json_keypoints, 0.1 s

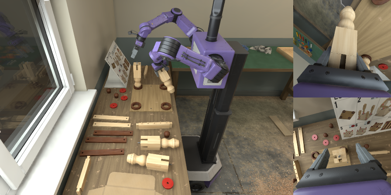R 544 -232 305, 43 0 -90, -1 -100 -1, 84. L 330 -107 215, -23 -44 -87, 85 35 -40, 62. Base. Camera 411 1128 897, 2 -80 -60, -100 -2 0
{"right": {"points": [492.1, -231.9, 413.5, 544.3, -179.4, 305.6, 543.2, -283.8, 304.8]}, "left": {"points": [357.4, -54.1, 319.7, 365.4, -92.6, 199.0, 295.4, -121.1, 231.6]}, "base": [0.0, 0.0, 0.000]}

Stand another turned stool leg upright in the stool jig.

{"right": {"points": [491.8, -232.1, 413.5, 544.1, -179.6, 305.6, 543.0, -283.9, 304.7]}, "left": {"points": [327.6, -91.0, 331.2, 343.1, -154.0, 225.6, 284.1, -164.4, 241.4]}, "base": [0.1, 0.0, 0.000]}
